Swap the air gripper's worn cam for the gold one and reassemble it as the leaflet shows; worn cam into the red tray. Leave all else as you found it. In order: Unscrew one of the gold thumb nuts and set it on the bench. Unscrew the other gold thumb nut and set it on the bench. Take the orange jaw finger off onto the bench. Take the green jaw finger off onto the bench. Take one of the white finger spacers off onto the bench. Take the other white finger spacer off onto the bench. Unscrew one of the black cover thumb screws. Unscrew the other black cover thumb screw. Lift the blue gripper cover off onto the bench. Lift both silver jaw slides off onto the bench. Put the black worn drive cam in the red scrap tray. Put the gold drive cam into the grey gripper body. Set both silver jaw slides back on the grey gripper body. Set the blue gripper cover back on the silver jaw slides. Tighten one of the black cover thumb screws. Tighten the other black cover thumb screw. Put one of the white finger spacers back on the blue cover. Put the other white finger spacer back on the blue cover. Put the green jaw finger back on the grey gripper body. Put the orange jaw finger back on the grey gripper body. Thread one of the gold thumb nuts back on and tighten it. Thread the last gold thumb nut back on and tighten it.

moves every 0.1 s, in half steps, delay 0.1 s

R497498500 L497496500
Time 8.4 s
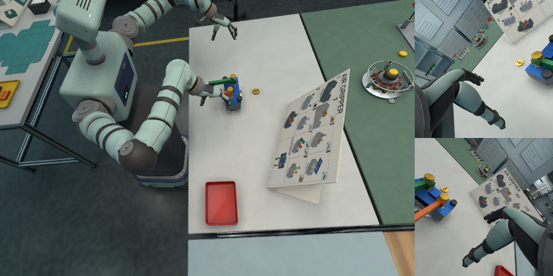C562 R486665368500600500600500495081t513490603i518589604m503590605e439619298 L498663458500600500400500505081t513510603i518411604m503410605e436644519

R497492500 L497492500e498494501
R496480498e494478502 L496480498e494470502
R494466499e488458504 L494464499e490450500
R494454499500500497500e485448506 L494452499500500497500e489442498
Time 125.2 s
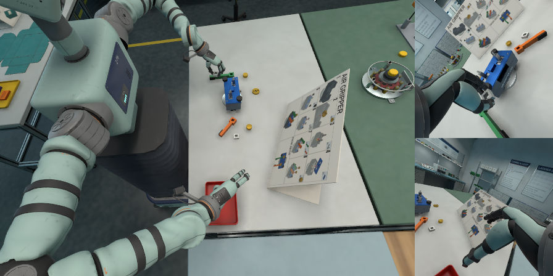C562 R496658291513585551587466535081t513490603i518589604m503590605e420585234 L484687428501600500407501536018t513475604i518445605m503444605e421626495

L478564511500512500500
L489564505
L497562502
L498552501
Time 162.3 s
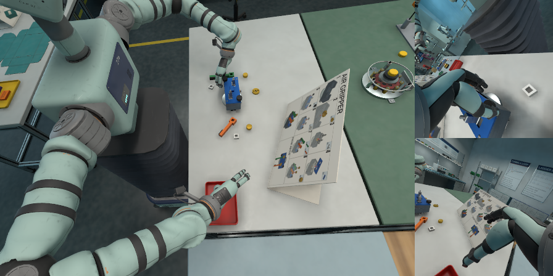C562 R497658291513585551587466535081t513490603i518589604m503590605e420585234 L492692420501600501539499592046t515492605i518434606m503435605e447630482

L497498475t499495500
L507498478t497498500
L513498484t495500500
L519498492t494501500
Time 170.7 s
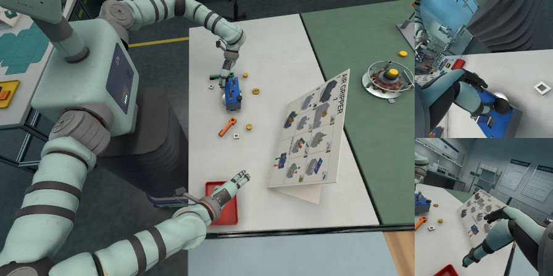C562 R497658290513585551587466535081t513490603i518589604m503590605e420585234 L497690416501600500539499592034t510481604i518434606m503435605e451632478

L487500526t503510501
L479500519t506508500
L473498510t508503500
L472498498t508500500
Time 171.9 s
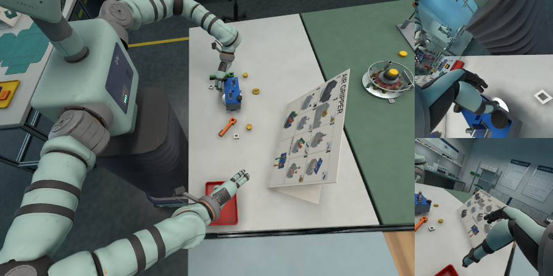C562 R497658290513585551587466535081t513490603i518589604m503590605e420585234 L492691414500600501539499592036t518483604i518434606m503435605e449631479

L520498515t493504500
L513498522t495506500
L505498528t497508500
L496498530t500507500
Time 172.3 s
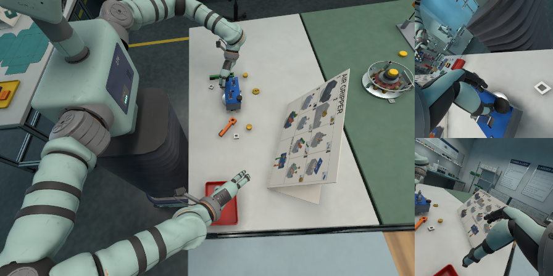C562 R497658290513585551587466535081t513490603i518589604m503590605e420585234 L497691417500600501539499592037t509484604i518434606m503435605e451631478

L486498525
L488498521t503501501
L499498523t504499501
L505498521
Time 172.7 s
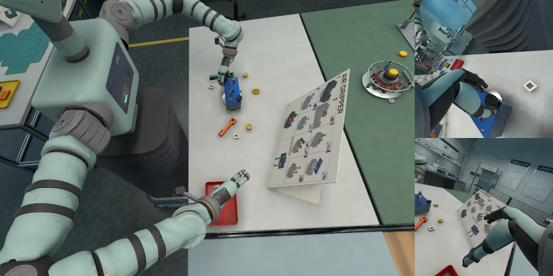C562 R497658291513585551587466535081t513490603i518589604m503590605e420585234 L495691422501600500539499592042t510489604i518434606m503435605e448630481

L503498510t502498500
hold
Lt500499500
hold
L495498493
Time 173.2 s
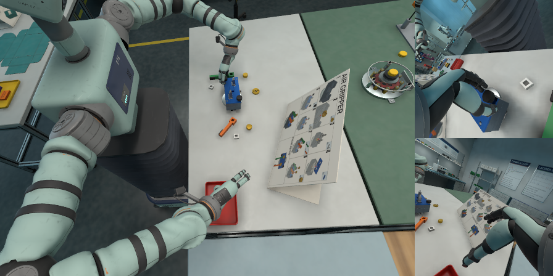C562 R497658290513585551587466535081t513490603i518589604m503590605e420585234 L496691424501600500539499592040t513487605i518434606m503435605e448630481

L492496481
L486496480
L479496491
L475498493
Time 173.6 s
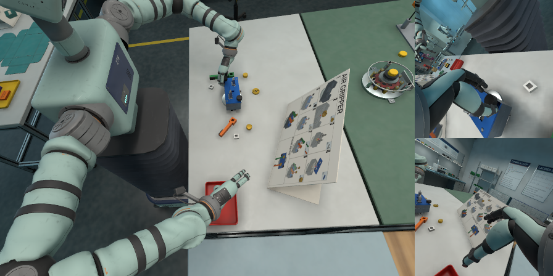C562 R497658290513585551587466535081t513490603i518589604m503590605e420585234 L495691421501600501539499592043t513490605i518434606m503435605e448630481

L478498486t500495500
L483496480t499494499
L491496474
L501498474t497496499
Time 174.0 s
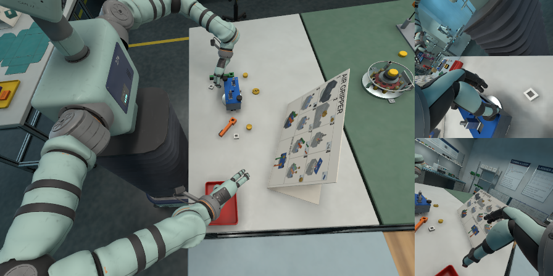C562 R497658291513585551587466535081t513490603i518589604m503590605e420585234 L490691419501600501539499592041t515488605i518434606m503435605e446630482

L511498477t496498500
L518498487
L519498496t498501500
L517496507t499503500
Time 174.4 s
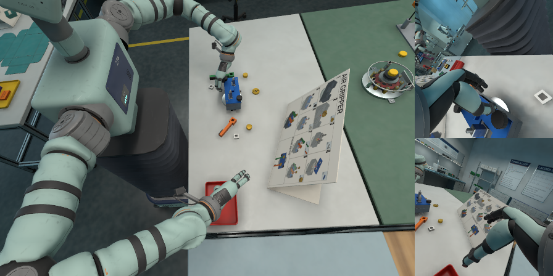C562 R497658290513585551587466535081t513490603i518589604m503590605e420585234 L493691414500600501539499592036t512483604i518434606m503435605e450631479

L515496514
L512498521t500505501
L504498527t501505501
L494498526t503504501
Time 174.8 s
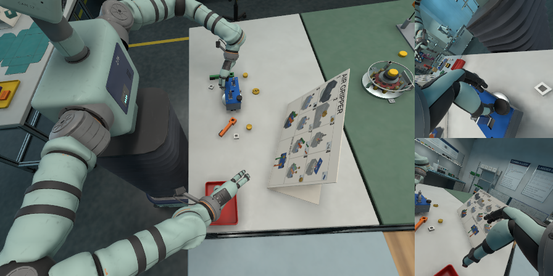C562 R497658290513585551587466535081t513490603i518589604m503590605e420585234 L497690416500600501539499592038t509484604i518434606m503435605e451631478

L486498522t504503500
L486498522t505500500
L497500524t505498500
L505500521t502498500
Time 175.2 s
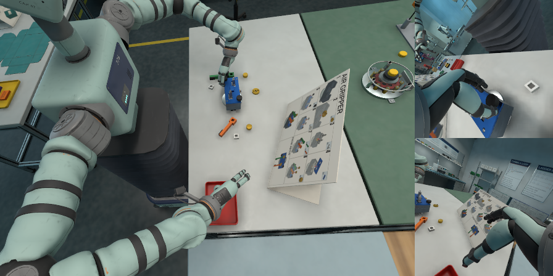C562 R497658291513585551587466535081t513490603i518589604m503590605e420585234 L495691422501600500539499592043t512490605i518434606m503435605e448630481

Lt500498500
L500498503t499498500
hold
hold
